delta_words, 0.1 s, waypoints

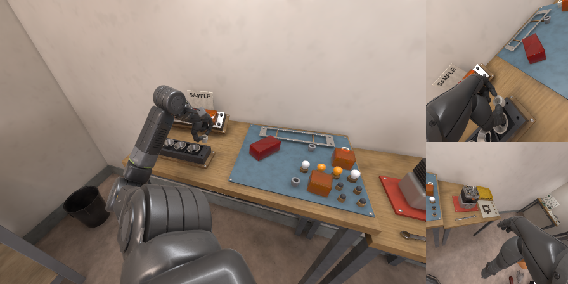R 395 147 2, 0 100 0, 93 0 36, 96, tips 15 -12 123, 21 106 124, 4 106 125, -13 107 122, -28 104 102. L -63 388 540, 1 100 0, -59 0 -81, 10, tips 17 -28 107, 18 -64 108, 6 -44 69, -10 -41 61, -22 -40 55. Base. Head 69 36. Camera 484, -5 61 79, 100 7 0

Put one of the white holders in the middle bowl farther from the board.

R right 0 tipaway 0 L left 81 down 9 away 23 tipnear 1 close 2t500499499i500503499m500500500r500500500l500500500 B500500500 E498500
